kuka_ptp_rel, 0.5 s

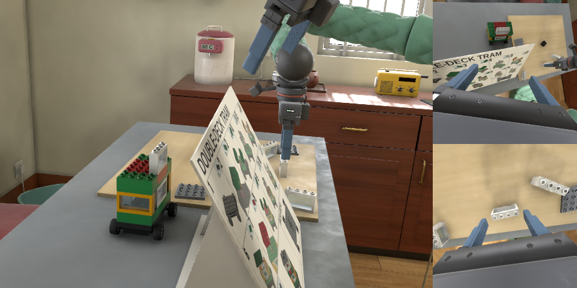R joints 101 40 -104 122 -88 79 96, 627 -81 73, 1 0 -100, -27 -96 0, 77. L joints 96 60 -72 103 105 -83 6, 790 306 348, 26 -43 -87, -67 -73 16, 110. Torso joints 604. Base. Camera 996 1032 440, -17 -94 -30, -99 16 5

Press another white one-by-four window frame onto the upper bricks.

R: PTP_REL {A1 -1.23, A2 0.08, A3 -0.64, A4 -0.06, A5 -1.53, A6 -0.68, A7 -0.43}
